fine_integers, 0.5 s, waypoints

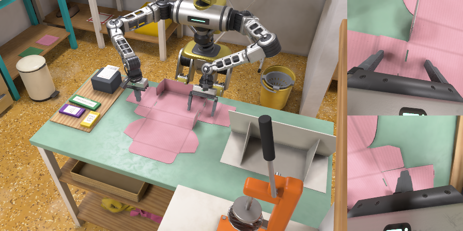R 505 -172 37, 3 4 -100, 1 -100 -4, 0. L 458 143 18, 49 1 -87, 2 -100 0, 110. Base. Camera 1539 475 1062, -66 -29 -69, -38 92 -2
50452,-17216,3692,-30970,-160,-464,0,45799,14335,1787,-30351,-233,-7974,10968,0,0,0

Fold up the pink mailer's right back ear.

55110,-18872,1241,-31402,-178,-47,0,45747,14407,122,-30339,-234,-7878,11000,-15,6,3
